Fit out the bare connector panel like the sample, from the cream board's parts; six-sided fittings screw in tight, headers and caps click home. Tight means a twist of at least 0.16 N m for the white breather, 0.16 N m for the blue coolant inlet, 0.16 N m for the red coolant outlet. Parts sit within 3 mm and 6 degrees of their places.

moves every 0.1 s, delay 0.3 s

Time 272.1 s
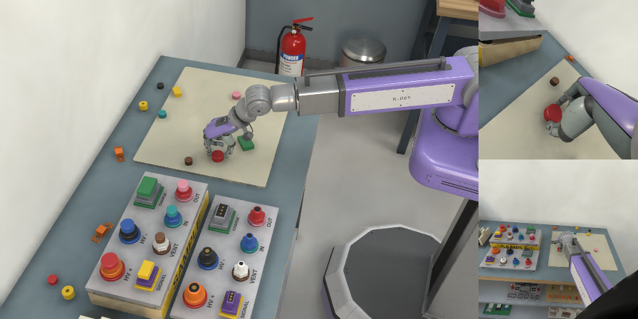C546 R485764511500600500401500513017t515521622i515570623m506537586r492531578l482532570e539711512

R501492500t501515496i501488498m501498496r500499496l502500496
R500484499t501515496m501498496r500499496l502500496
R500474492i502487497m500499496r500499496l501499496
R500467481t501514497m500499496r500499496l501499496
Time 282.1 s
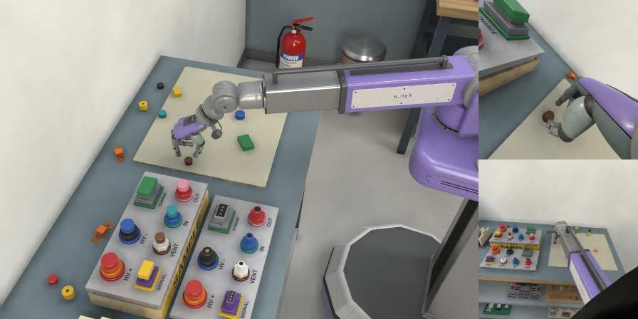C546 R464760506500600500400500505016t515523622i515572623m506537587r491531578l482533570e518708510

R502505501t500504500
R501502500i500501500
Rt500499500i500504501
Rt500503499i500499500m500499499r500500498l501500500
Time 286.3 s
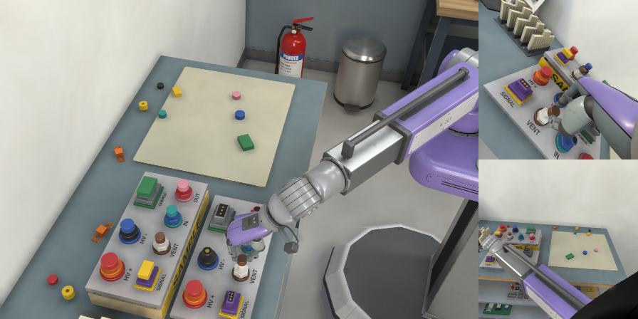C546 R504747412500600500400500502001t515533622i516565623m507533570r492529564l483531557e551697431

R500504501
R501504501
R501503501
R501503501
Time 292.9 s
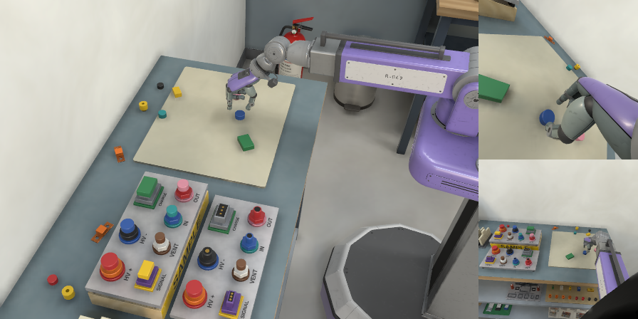C546 R501758557500600500400500500023t515519622i515576623m506536587r491531578l482532570e552706552

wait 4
R502504500
R503509500i500491500
R503512500t500504500
R502512501
R501509501t500504500
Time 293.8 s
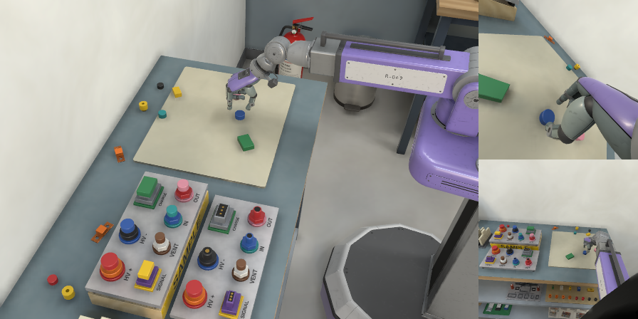C546 R501759557500600500400500500022t515519622i515576623m506536587r491531578l482532570e553707552

R501505501t500504500
R501502500t500504500
Rt500500499i500498500
Rt500504499i501492499m500500499r500500498
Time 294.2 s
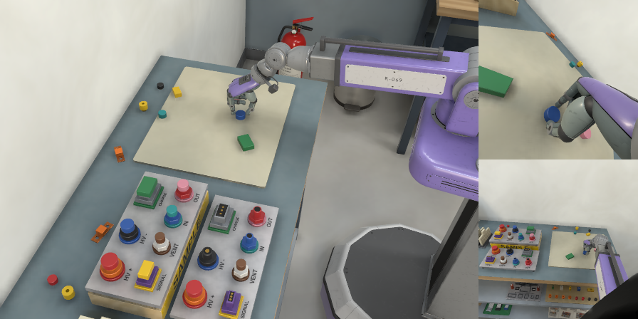C546 R502764557500600500400500500015t515522622i515568623m506536587r491531578l482532570e553710552

Rt501509498i502487498m500498496r500499496l501499497
R501499500t501514497i502486497
R501493500t502515496m500498496r500499496l502499496
R501487499t502517496i502487497m500498496r500499496l502500496
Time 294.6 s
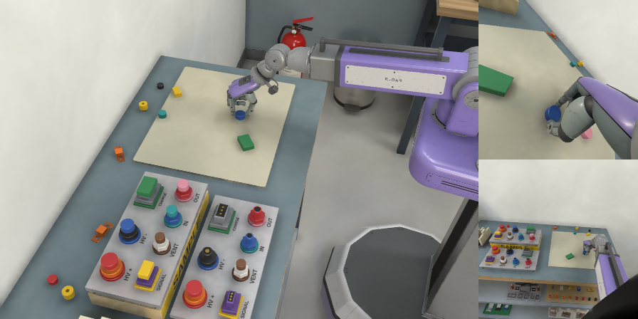C546 R502764557500600500400500500013t515523622i515566623m506536586r491531578l482532570e553711552

R499482489m500498496r500499496l502500496
R497480476t501515496i502486497m500499496r500499496l501499496
R495480459m501499496r500499496l500499496
R493481445500499500500i502485497m501499496r500499496l500499496
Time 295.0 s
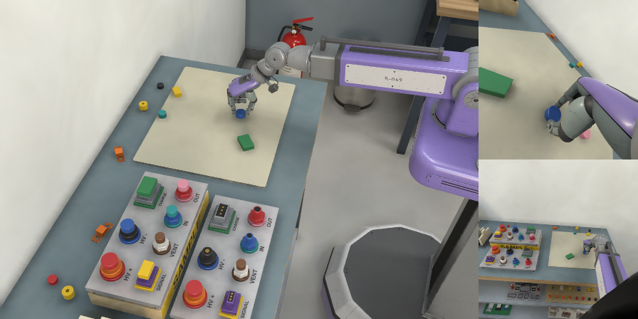C546 R502762557500600500400500500011t515524622i515565623m506534582r492530574l483531565e553709552

R492483436m500499496r500499496
R492485434499499500500m500499496r500499496l500501498
R492486433
R491487431i502487497m500500497r500500497l500501499
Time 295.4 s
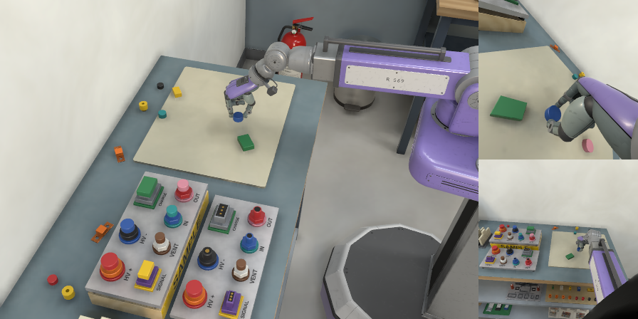C546 R499754541500600501400500500010t515524622i515565623m507532577r492529569l483530560e552702539

R491488431499499501500
R491490432
R491491431t502515496m500501498r500501498
R491491432499499500500
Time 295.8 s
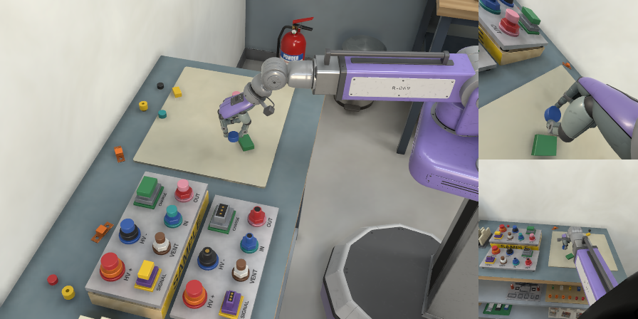C546 R495748509500600501400500499010t515523622i515564623m507532572r492528566l483531557e548697511

R491492432
R491493432
R491494431
R491495431499499500500
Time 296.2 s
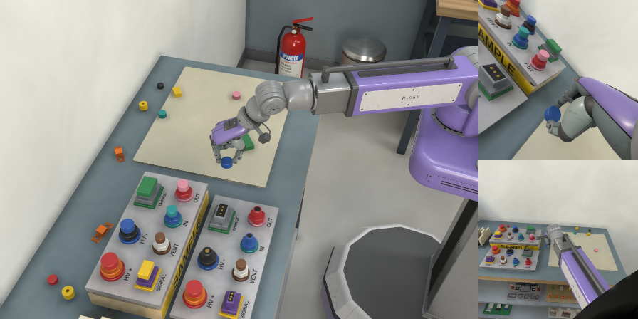C546 R492745483500600501400500498010t515523622i516564623m507532570r492529565l483531557e544695493

R492497432
R492498433
R492500439500499500500
R493502449
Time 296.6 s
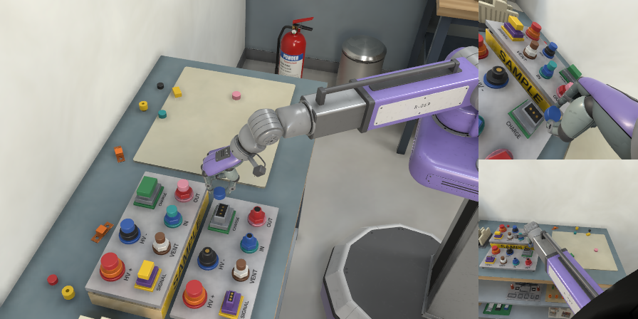C546 R488742454500600501400500497010t515523622i516564623m507533570r492529565l483531557e539693468

R495505460499499501500
R497508470
R498510483
R499509494
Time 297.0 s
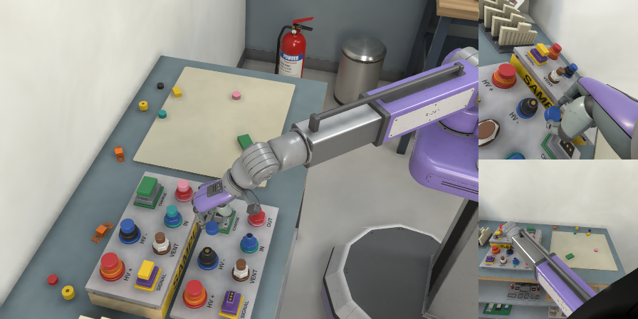C546 R484743429501600501400501497010t515523622i516564623m507533570r492529564l483531557e534693446

R501505500
hold
hold
R500499501
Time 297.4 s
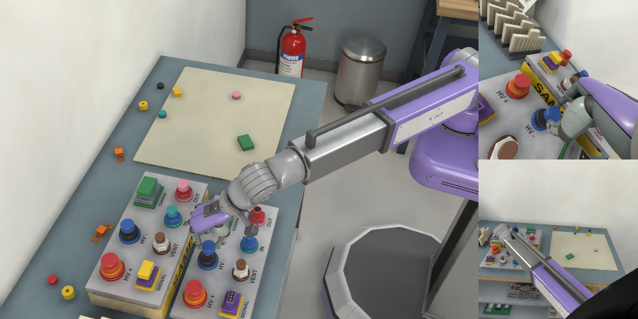C546 R483747420500600500400500496010t515523622i516564623m507533570r492529564l483531557e532697438

hold
R498500502501500499500
R497501503
R497501502
hold
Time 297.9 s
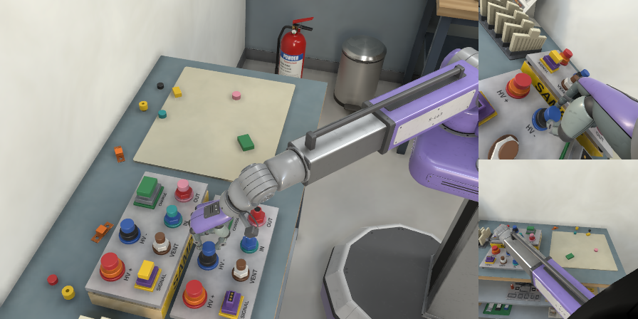C546 R483747420500600500400500496010t515523622i516564623m507533570r492529564l483531557e532697438

R500501501
R501502501
R501503501
R501503501
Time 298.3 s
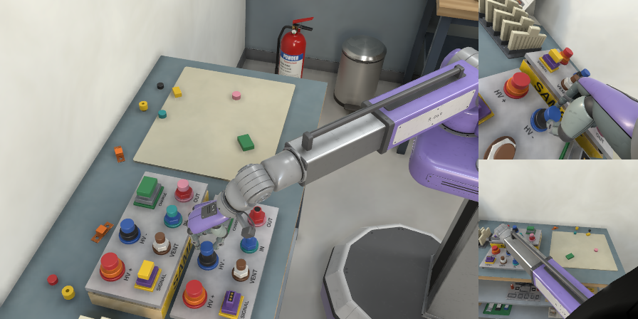C546 R482748420501600501400501496010t515523622i516564623m507533570r492529564l483531557e531698438

R501503501
R501503501
R501503500
R500503500
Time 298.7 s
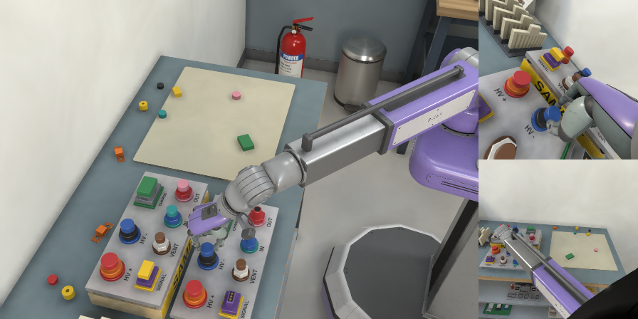C546 R482750420501600501400501496010t516523622i516564623m507533570r492529564l483531557e531699439

R500502501
hold
R501500501
hold
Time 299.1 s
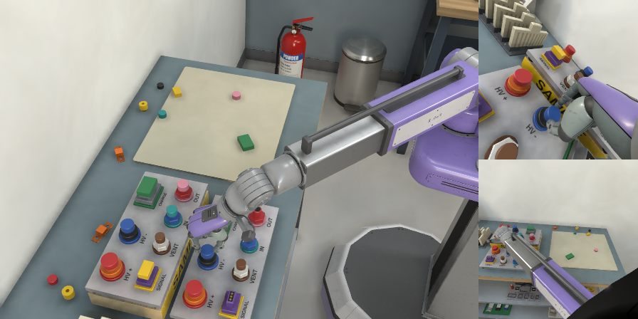C546 R482752420501600501400501496010t516523622i516564623m507533570r492529564l483531557e531700438

Rt501513497i502489498
Rt500506499i500495499
R501499501t500499500i499500500r500500501
Ri500501500r500500501
R501500501i500501500r500500499
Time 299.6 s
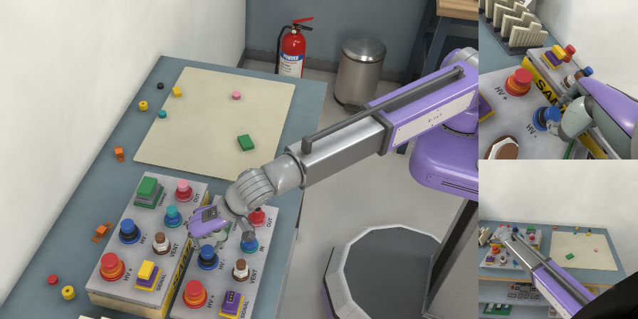C546 R482752420501600501400501496010t516523622i516564623m507533570r492529564l483531557e531700438

Rt500499500i500501500r500500499
R500499501t500498500i500502500
R500498501t500494500i500507500m500500503r500500502l500500502
R501497501t500495500i500509500m500500507r499501507l500499505
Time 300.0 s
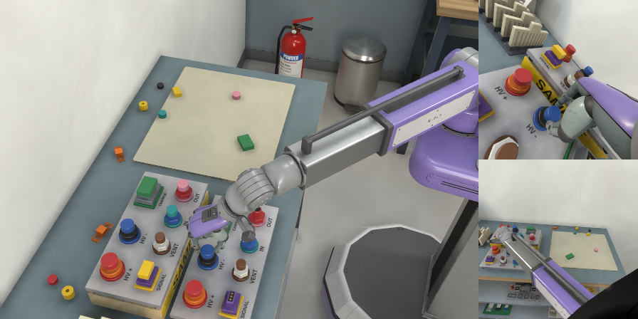C546 R482752420501600501400501496013t516522622i515566623m507533570r492529565l483531557e531700438

R501491500t500498500m499502511r499501506l500500509
R500484500t499501500i499503500m499502507l500500505
R497484501500500502500t499503500m500501504r500501503l500500505
R494489502499500505500m500501503r500501503l500500505
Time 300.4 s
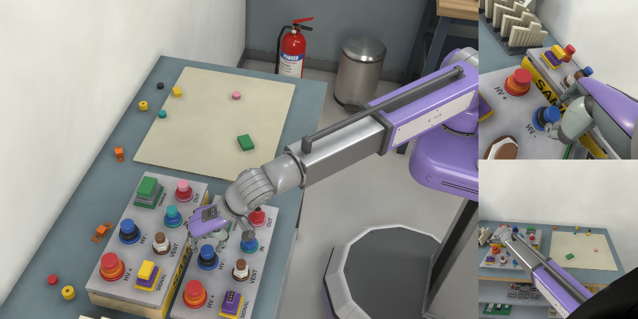C546 R482751420501600501400501496022t516517622i515575623m507533577r492529571l483530562e531699439

R490496502499500508500t500502500i500499500m500501503r500501503
R487500502499500508500m500501503r500501503
R490504501500500505500m500501503r500500502l500501502
R496508501m500501503
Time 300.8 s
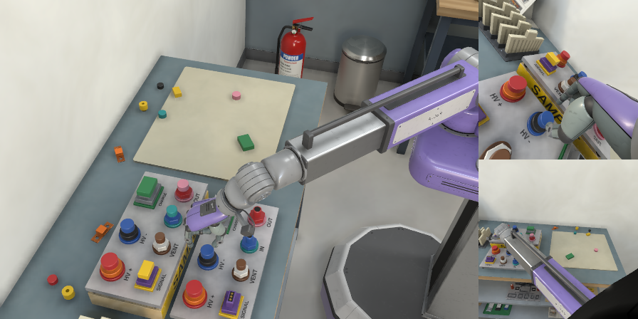C546 R479746421494600500400495496021t515519622i515576623m507535582r492531576l482530567e531697439

R500510501500500501500m500501503
R501512501l500501501
R500513501l500501501
Rl500501502
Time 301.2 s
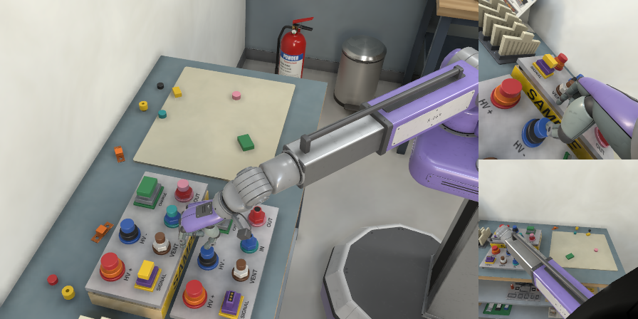C546 R476748421490600500401490496020t515520622i515575623m507536585r492531578l482531569e530700439

R498511501500500501500l500501501
Rt500497502
Rt500496502
R498505501t500497502
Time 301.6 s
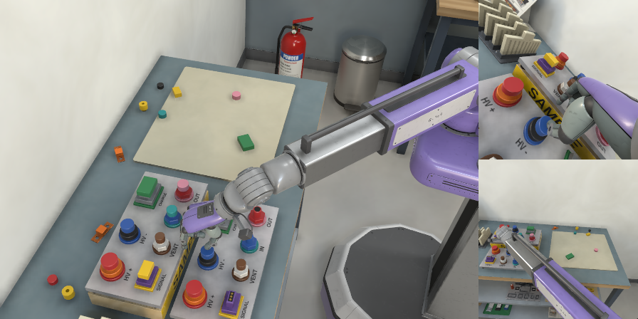C546 R477749421491600500401491496018t515522620i515575623m507536587r492531578l482532570e530701439

R498497502t501502501i501495500m500500499r500500499l501500500
R498483504t501507499i501490499m500499496r500499496l501499497
R498468508t501513497i501486498m500498496l502499496
R496462521t500498501i500503500m500501502r500500501l500500502
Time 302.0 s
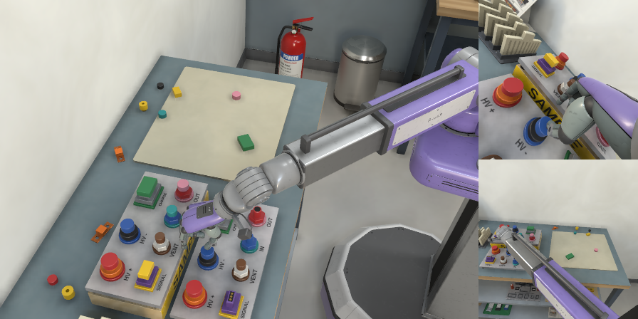C546 R477749421491600499400491496020t515521621i515575623m507536587r492531578l482532570e530701439

R493466535500500500500i499508501m500501503l500501502
R488474550500500499500
R484482560l500501501
R482491567500501499500
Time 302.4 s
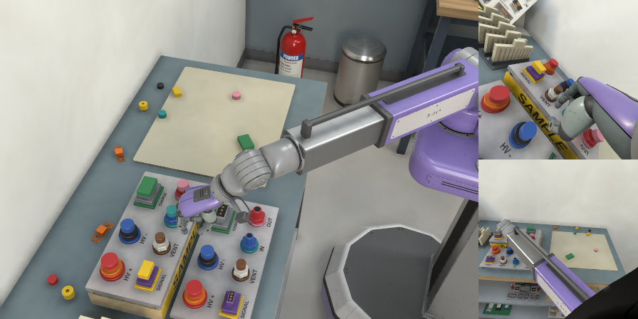C546 R475737426490599500401490496010t515527621i516568622m507535585r492531577l482532569e530692442

R483496568500501498500l500500501
R483500568
R483503567500500499500
R483507568501500499500
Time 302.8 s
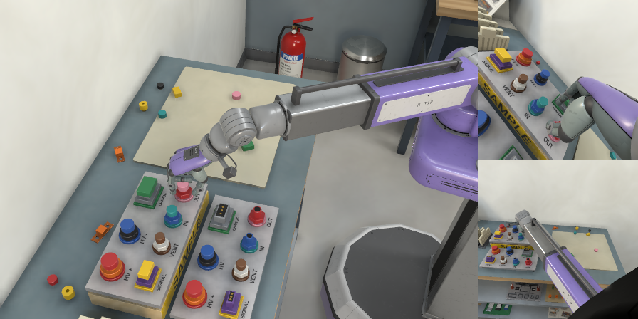C546 R468731451492600499400492496018t515522622i515573623m507536586r492531578l482533570e524685462

R483508566501501499500
R483509566500501499500
R483511566500500499500
R484513566501500499500
